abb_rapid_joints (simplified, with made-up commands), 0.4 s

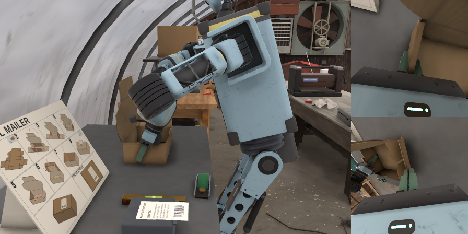R joints 106 54 -112 118 103 -42 46, 381 -138 121, -6 56 -83, 8 -82 -56, 2. L joints 82 51 -107 131 28 -77 99, 367 209 27, 42 4 -91, 10 -100 0, 9. Torso joints 477. Base. Camera 46 1244 446, 17 -96 -24, -98 -17 0
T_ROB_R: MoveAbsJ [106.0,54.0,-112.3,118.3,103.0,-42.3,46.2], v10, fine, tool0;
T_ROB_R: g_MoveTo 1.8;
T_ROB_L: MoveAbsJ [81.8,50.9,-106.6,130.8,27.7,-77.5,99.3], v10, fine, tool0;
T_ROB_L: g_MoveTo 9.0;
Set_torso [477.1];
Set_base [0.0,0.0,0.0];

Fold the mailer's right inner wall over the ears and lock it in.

T_ROB_R: MoveAbsJ [116.7,34.5,-114.2,120.3,92.4,-51.7,76.5], v200, fine, tool0;
T_ROB_R: g_MoveTo 15.8;
T_ROB_L: MoveAbsJ [81.0,50.3,-107.2,130.0,26.4,-77.2,99.7], v20, fine, tool0;
T_ROB_L: g_MoveTo 4.8;
Set_base [0.1,0.0,0.0];
